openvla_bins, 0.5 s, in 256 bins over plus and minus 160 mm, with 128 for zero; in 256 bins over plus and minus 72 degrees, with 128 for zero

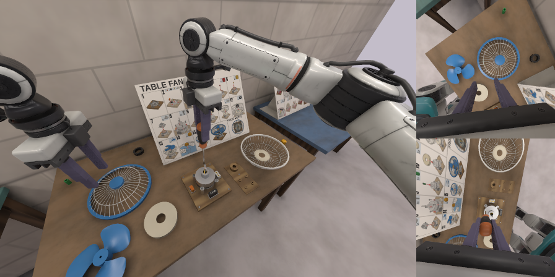R -18 -15 456, 0 73 68, 49 59 -64, 29. L -311 100 388, 0 73 68, -12 -68 73, 50. Base. Camera 567, 0 -73 -68

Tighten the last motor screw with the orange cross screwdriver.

107 138 120 128 73 78 0 128 128 128 128 128 128 100 128 128 128
